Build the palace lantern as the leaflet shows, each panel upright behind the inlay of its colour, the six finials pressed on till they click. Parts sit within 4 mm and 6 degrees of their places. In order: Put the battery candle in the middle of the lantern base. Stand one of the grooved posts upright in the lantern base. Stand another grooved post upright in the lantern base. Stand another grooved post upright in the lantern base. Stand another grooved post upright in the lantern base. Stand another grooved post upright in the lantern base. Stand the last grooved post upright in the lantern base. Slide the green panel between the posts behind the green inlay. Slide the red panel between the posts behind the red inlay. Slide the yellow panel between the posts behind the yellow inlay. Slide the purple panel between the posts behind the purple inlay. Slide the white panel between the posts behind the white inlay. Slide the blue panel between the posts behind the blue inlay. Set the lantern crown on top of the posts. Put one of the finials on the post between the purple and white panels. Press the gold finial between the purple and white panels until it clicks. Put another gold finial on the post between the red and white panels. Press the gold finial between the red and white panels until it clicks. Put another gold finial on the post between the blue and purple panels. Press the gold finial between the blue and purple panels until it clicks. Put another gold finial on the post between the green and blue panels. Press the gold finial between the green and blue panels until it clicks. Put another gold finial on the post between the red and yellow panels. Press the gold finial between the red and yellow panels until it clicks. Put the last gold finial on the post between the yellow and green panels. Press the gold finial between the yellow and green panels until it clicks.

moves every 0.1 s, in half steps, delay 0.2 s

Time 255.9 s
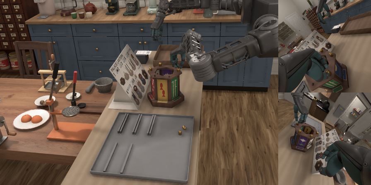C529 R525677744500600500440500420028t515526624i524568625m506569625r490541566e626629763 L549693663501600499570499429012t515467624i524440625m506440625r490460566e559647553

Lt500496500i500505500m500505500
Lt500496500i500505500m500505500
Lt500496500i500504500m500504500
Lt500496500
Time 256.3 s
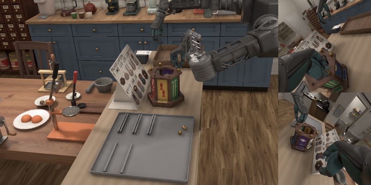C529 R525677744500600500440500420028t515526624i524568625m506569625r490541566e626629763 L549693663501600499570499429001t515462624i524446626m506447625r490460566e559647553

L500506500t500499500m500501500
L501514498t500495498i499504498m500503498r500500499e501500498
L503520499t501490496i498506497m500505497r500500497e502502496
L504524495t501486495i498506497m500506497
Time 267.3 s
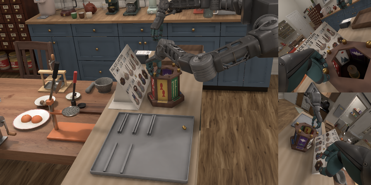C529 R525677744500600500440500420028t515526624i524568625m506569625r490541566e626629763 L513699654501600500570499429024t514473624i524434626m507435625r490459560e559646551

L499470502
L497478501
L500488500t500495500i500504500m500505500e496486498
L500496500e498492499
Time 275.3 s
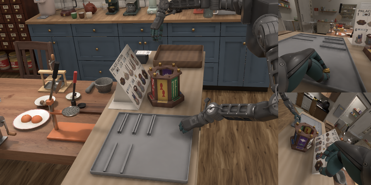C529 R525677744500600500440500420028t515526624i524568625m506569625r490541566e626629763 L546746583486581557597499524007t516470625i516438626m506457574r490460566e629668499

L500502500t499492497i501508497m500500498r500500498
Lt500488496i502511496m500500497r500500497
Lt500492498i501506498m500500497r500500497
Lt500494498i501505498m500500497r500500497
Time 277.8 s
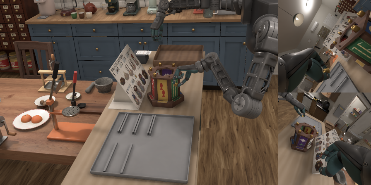C529 R525677744500600500440500420028t515526624i524568625m506569625r490541566e626629763 L540697623446581477581542459006t516468624i515439626m507456565r490458558e602688536

L481484593445520485500t501493498i501506498
L485502570458516487500t501492498i501508498m500500499r500499500
L490516546470512488500t501490497i501509497m500499498r500499499
L495522520485508491500t500492498i501508498r500499498
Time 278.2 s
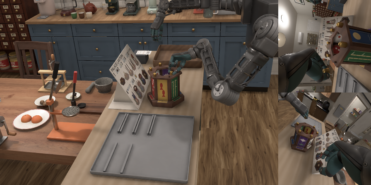C529 R525677744500600500440500420028t515526624i524568625m506569625r490541566e626629763 L536691643444567452574514434006t516468624i516440625m507456566r490458558e587685563

L497518505t500494498i501506498
L500510500t501495499i501505499r500501500
L500504500m500501501r500501501
Lm500501502r500501502
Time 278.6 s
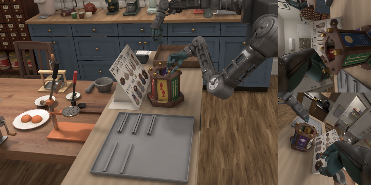C529 R525677744500600500440500420028t515526624i524568625m506569625r490541566e626629763 L534694649445563446570500429006t516468624i515440625m507455564r490457556e585683570

Lt500495499
hold
hold
L498510499
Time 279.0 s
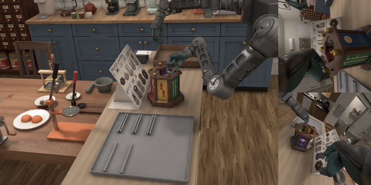C529 R525677744500600500440500420028t515526624i524568625m506569625r490541566e626629763 L534694650445564446570500429006t516468624i516439626m507456565r490458558e585683570

L498518499
L501518498
L500514500
L500512500
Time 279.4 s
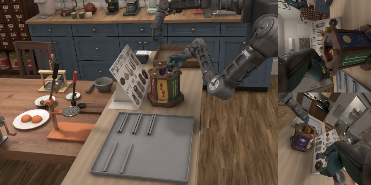C529 R525677744500600500440500420028t515526624i524568625m506569625r490541566e626629763 L534696649445564446570500429006t516468624i516439626m507456565r490458558e586683570

Le495496496
L500504500
hold
hold
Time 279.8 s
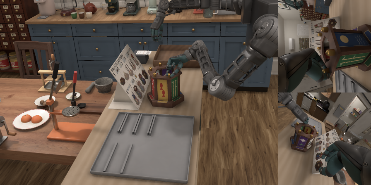C529 R525677744500600500440500420028t515526624i524568625m506569625r490541566e626629763 L534699649445564446570500429005t515468624i516439626m507456565r490458558e586683569

Lt502494498i501507497
Lt502492498i501508497m500499499r500499499
Lt502491497i501509497m500499498
Lt502495499i500505499
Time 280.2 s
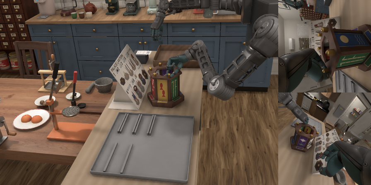C529 R525677744500600500440500420028t515526624i524568625m506569625r490541566e626629763 L534699649445564446570500429005t515468624i516440625m507456565r490458558e585683569

Lt502494499m500501500
L500502500499500502500t502497499i501504499m500500501
Lt500499500i500502500
Lt500501500i500499500m500499500
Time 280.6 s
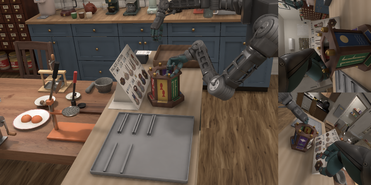C529 R525677744500600500440500420028t515526624i524568625m506569625r490541566e626629763 L534699649445563446570500429005t515468624i515439625m507456564r490457557e585683569

Lt500503500i500497500
Lt500503500
Li500498500
Li500498500m500502503r500501504
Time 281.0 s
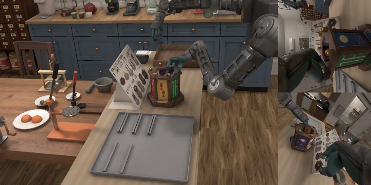C529 R525677744500600500440500420028t515526624i524568625m506569625r490541566e626629763 L534699649444563446570501429009t515470624i516437625m507455564r490457557e586683569

Lt500501500i500498500m500500504r500502506
Lt500501500m499501507r500502506
Li499499500r500501504
L500496500501500498500m500501504r500500503
L501484498505500494500m500500502r500500502
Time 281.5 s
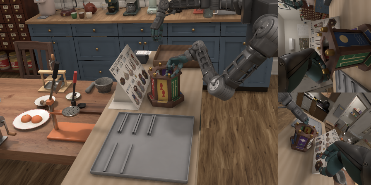C529 R525677744500600500440500420028t515526624i524568625m506569625r490541566e626629763 L534699649444563446570501429012t515472624i516435626m507456569r490459563e586683569

L499472497512500488500m500500502
L495472496524500476500
L492480494537500464500
L490486493545500455500m500500501
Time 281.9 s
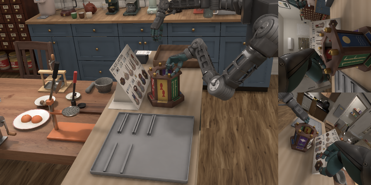C529 R525677744500600500440500420028t515526624i524568625m506569625r490541566e626629763 L534697649446566448570500429012t515472624i515434626m506457573r490460566e585683569

L491490491550500450500e506506472
L489490490549500452500e485490456
L489490490544500457500e484486455
L492494494533500467500e496496471
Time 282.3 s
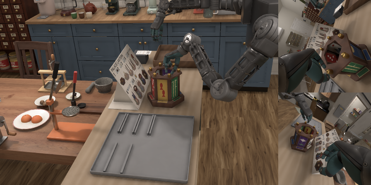C529 R525677744500600500440500420028t515526624i524568625m506569625r490541566e626629763 L534694649469590470570500429012t515472624i515434626m506457574r490460566e588685565

L496498498521500479500t500496500i501506500
L498500499511500490500
Lt500496500i501506500
Lt500496500i501506500
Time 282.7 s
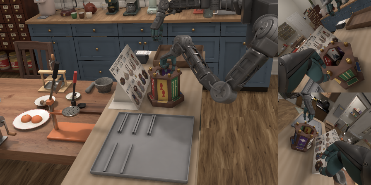C529 R525677744500600500440500420028t515526624i524568625m506569625r490541566e626629763 L533692649499600499570500429011t515472624i515435626m506457574r490460566e586684558

Lt500496500i500505500
Lt500496500i500506500
Lt500496500i501506500
Lt500496500i501505499
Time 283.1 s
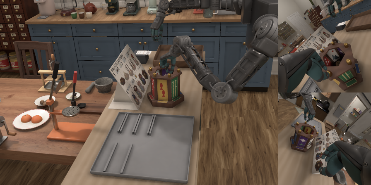C529 R525677744500600500440500420028t515526624i524568625m506569625r490541566e626629763 L533692648500600501570501429001t515466624i516443626m506457574r490460566e586684558

L500502500t499496500
L503510499t500496500i500501500
L503518499t500495500
L503522499t500497499i500503499
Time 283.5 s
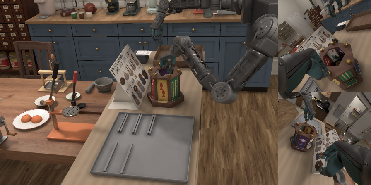C529 R525677744500600500440500420028t515526624i524568625m506569625r490541566e626629763 L533692648500600501570501429000t515462624i517449625m506457574r490460566e586684558

L505528498t501493497i501508497m500500498r500500498
L509530495m500500497r500500497
L509530495m500500497
Li501506498m500500497r500500497
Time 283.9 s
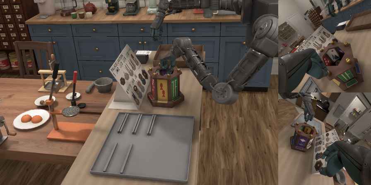C529 R525677744500600500440500420028t515526624i524568625m506569625r490541566e626629763 L533694649499600502570502429000t515461624i517449625m506457574r490460565e588685557

hold
hold
L504510497m500500498r500499499
L501486498t501494498i501505498m500500499
L501460498t500498500i500501500r500500501
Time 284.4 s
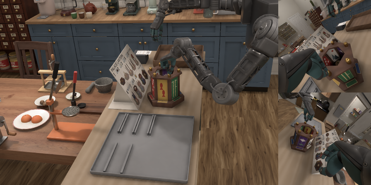C529 R525677744500600500440500420028t515526624i524568625m506569625r490541566e626629763 L533694649498600502570503429000t514461624i517449625m506457570r490460561e588685557

L500438491t500506500i499494500m500500502e469474496
L505438469t500518501i498483500m500500504r500501503e466466469
L513448444t500523500i498476500m500500504r500501503e483476452
L520460419t500517500i499479500r500500503
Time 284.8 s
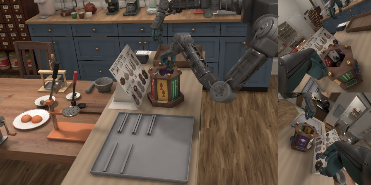C529 R526677744500600500440500420028t515526624i524568625m506569625r490541566e626629763 L533689648500600501570501429000t514460624i517449626m506457569r490459561e584682558

L523468403m500500502r500500502
L524472396
L523476403r500500501
L517484431
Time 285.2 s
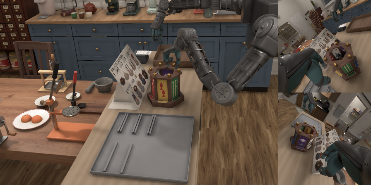C529 R525677744500600500440500420028t515526624i524568625m506569625r490541566e626629763 L537677631499600501570501429027t515482624i515424625m506457573r490460565e584679544

L509490458
L503494479
L502498492
L501500498
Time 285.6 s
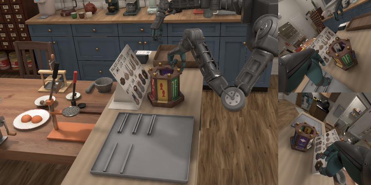C529 R525677744500600500440500420028t515526624i524568625m506569625r490541566e626629763 L540673616500600501570501429028t515483624i515423625m506457574r490460566e589678532

hold
hold
hold
hold
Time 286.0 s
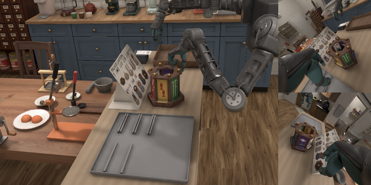C529 R525677744500600500440500420028t515526624i524568625m506569625r490541566e626629763 L541673615500600501570501429028t515483624i515423625m506457574r490460566e589678531

hold
hold
hold
hold
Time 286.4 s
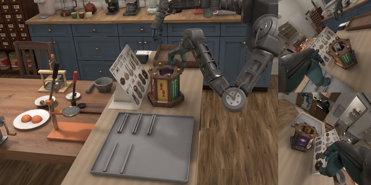C529 R525677744500600500440500420028t515526624i524568625m506569625r490541566e626629763 L541673615500600501570500429028t515483624i515423625m506457574r490460566e589678531

hold
hold
hold
hold
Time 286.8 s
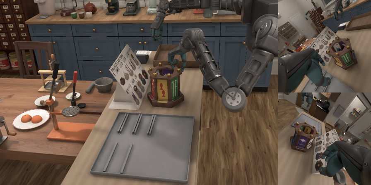C529 R525677744500600500440500420028t515526624i524568625m506569625r490541566e626629763 L541673615500600501570500429028t515483624i515423625m506457574r490460566e589678531

done
